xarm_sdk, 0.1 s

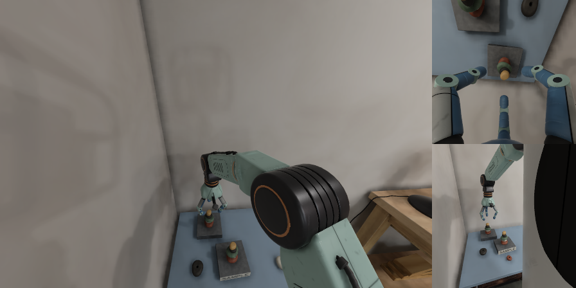R 530 235 983, 4 5 -100, 33 94 5, 70, tips 0 -43 145, 37 21 145, -37 21 145. Base. Camera 65 210 1535, 90 0 -44, 0 -100 0
arm.set_servo_cartesian([530.4, 234.7, 983.3, 176.9, 1.1, 160.8])
arm.set_gripper_position(417)
arm.move_thumb(0.0, -42.7, 145.4)
arm.move_index(37.5, 21.2, 145.3)
arm.move_middle(-36.9, 21.5, 145.4)
base.move(0.0, 0.0, 0.0)

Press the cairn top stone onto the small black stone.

arm.set_servo_cartesian([516.3, 229.8, 996.5, 177.1, 0.8, 160.9])
arm.set_gripper_position(415)
arm.move_thumb(0.0, -42.6, 144.5)
arm.move_index(36.9, 20.8, 144.7)
arm.move_middle(-36.8, 21.5, 145.5)
